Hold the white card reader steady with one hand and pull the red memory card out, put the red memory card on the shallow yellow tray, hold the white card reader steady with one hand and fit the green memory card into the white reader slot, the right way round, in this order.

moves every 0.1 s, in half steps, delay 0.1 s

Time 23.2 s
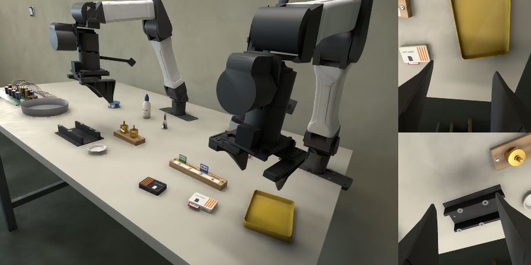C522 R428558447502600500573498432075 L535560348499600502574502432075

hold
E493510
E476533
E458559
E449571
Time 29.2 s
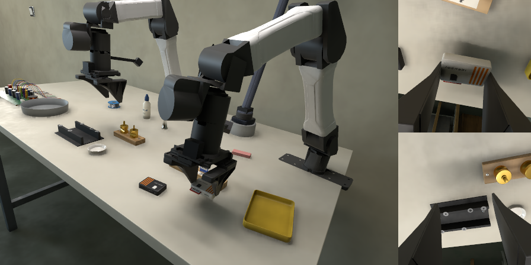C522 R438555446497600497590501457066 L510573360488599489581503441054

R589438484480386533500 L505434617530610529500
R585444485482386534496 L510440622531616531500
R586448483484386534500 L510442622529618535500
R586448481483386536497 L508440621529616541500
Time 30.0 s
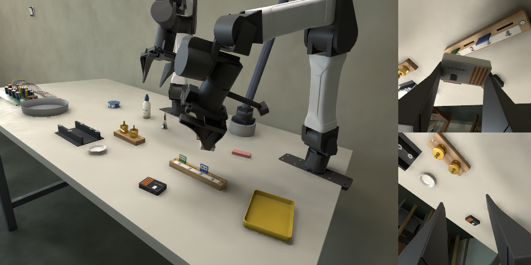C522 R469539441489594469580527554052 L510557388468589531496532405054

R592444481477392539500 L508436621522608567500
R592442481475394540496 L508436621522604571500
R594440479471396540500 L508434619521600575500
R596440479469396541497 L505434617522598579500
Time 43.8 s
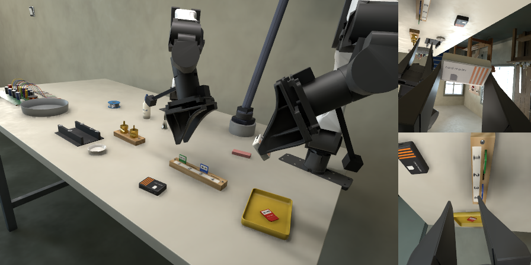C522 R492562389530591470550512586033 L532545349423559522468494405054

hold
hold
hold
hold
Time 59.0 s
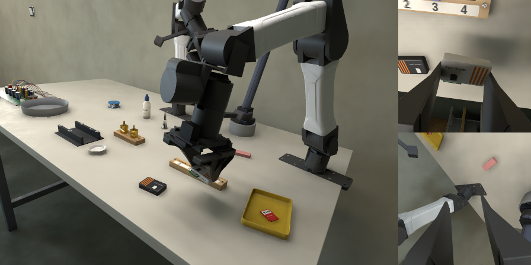C522 R504523431550574454468565569040 L510571360488599490580504440054

L508580468488462492500
L509578482
L507568486
L502556487
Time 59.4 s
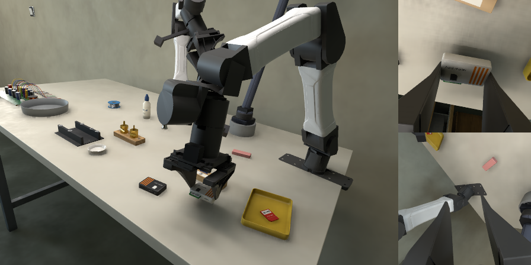C522 R504523431550574454468565569040 L511580357494598484589498454054

L499544486
hold
hold
hold
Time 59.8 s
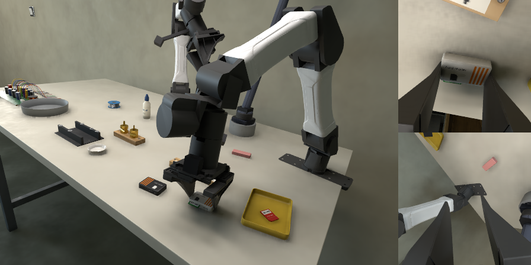C522 R504523431550574454468565569040 L510583356493598483590499456054

L509524494
hold
hold
L506512499499498496516
L500502500500500500500
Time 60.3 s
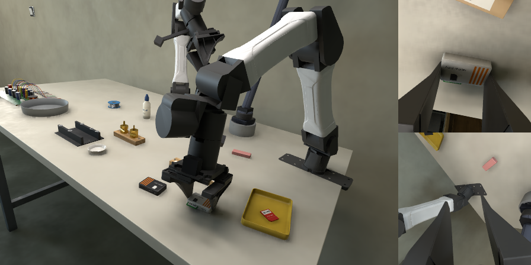C522 R504523431550574454468565569040 L509583355492598482590499456054

L500500500
hold
L500500500
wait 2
L500476498
L497452496498498502504
L500424498
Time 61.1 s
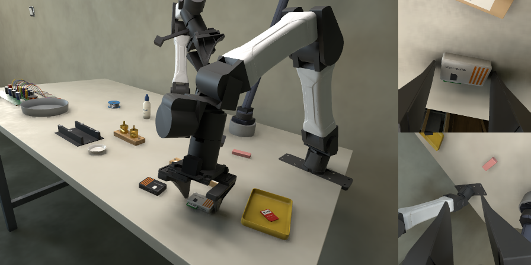C522 R504523431550574454468565569040 L509583356492598482590499456070

L500398502496498503505
L508376511
L523360522
L535362532
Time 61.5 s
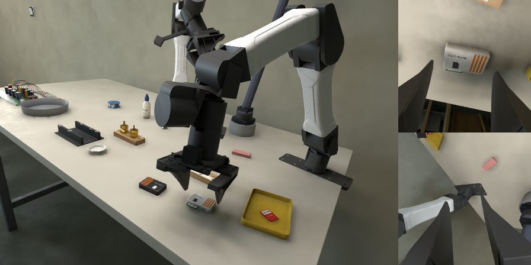C522 R504523431550574454468565569040 L509574356492598482589499455075

L540376537496496501500
L535408534
hold
L517466515
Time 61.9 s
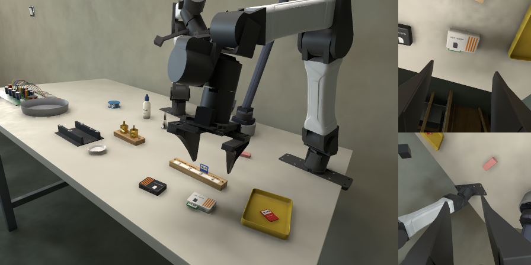C522 R504523431550574454468565569040 L513559360490598481590500456075

hold
hold
hold
hold
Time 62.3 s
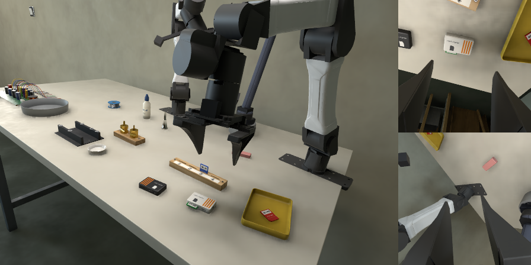C522 R504523431550574454468565569040 L514558361493598483590499456075

hold
hold
hold
hold
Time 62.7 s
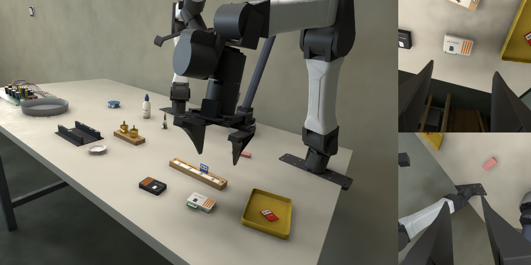C522 R504523431550574454468565569040 L515558361493598483590499456075

hold
hold
hold
hold
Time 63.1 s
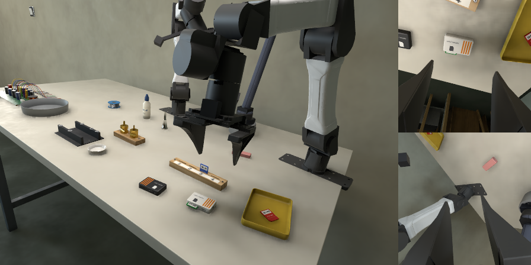C522 R504523431550574454468565569040 L515558361493598483590499456075

done
